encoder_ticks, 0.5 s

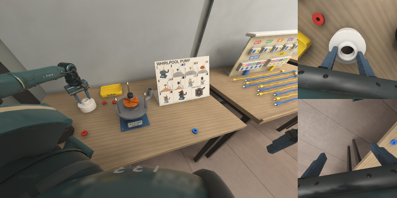R joints -27 133 25 119 -60 65 -138, 383 -279 206, 0 0 -100, 0 100 0, 110. L joints 87 93 -98 77 -88 79 -117, 329 643 77, 0 1 -100, -98 19 1, 48. Torso joints 331. Base. Head 29 41. Camera 103 40 506, 66 36 -66, 48 -88 0
1737,3557,2332,3404,1367,2792,478,110,3035,3109,930,2929,1049,2945,715,48,331,0,0,2048,2373,2518

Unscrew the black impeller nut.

1736,3557,2332,3404,1367,2791,478,110,3090,3119,1063,3129,1022,3130,671,44,331,0,0,2048,2373,2518
